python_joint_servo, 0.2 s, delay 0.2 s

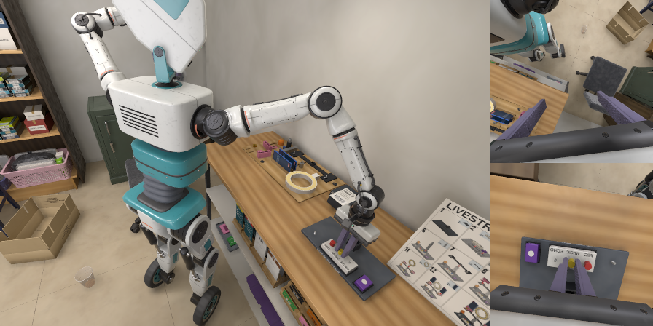R joints -46 125 -65 82 -142 -40 -74, 125 -707 51, 0 0 -100, 53 85 0, 17. L joints -11 135 45 99 -40 104 -141, 339 282 472, 0 0 -100, 0 100 0, 128. Torso joints 397. Base. Camera -471 -606 720, 73 39 -56, 50 -86 6
right.servo_j([-0.795, 2.175, -1.133, 1.436, -2.474, -0.704, -1.294])
right.gripper.move(0.017)
left.servo_j([-0.189, 2.350, 0.787, 1.736, -0.702, 1.817, -2.464])
left.gripper.move(0.128)
torso.move(0.397)
base.move(0.000, 0.000, 0.000)

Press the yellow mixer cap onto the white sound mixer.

right.servo_j([-0.786, 2.185, -1.145, 1.443, -2.473, -0.712, -1.295])
right.gripper.move(0.027)
left.servo_j([-0.189, 2.348, 0.786, 1.737, -0.703, 1.816, -2.464])
